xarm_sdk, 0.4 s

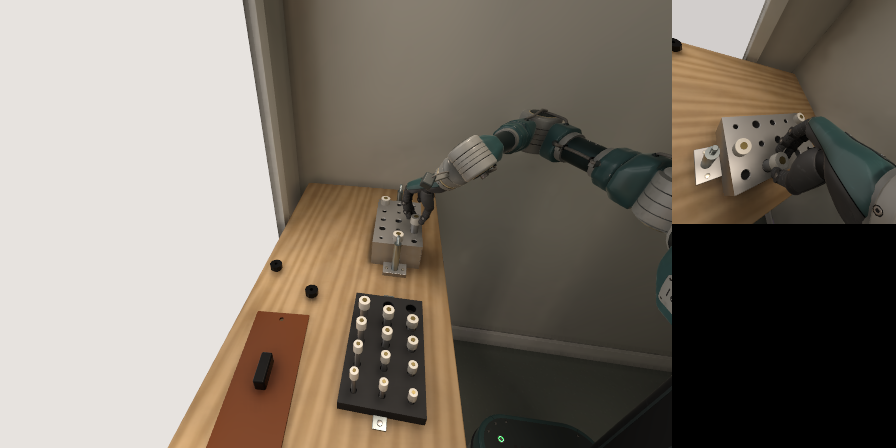R 487 -302 972, -1 -1 -100, 68 -74 0, 19, tips 15 29 124, 23 63 125, 6 63 126, -10 43 56, -22 42 51. Base. Camera 583 391 1439, 13 -80 -59, -99 -15 -1
arm.set_servo_cartesian([487.3, -302.3, 972.2, -179.8, 0.6, 42.6])
arm.set_gripper_position(169)
arm.move_thumb(15.4, 28.9, 124.3)
arm.move_index(23.5, 63.2, 125.2)
arm.move_middle(6.0, 62.8, 125.6)
arm.move_ring(-10.0, 42.9, 55.8)
arm.move_little(-21.8, 41.7, 51.0)
base.move(0.0, 0.0, 0.0)

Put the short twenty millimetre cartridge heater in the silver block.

arm.set_servo_cartesian([487.4, -301.6, 963.2, -179.9, 0.6, 42.6])
arm.set_gripper_position(37)
arm.move_thumb(17.2, 48.3, 118.5)
arm.move_index(22.0, 54.3, 122.3)
arm.move_middle(5.7, 52.8, 121.5)
arm.move_ring(-10.2, 43.2, 55.6)
arm.move_little(-21.4, 41.7, 51.0)
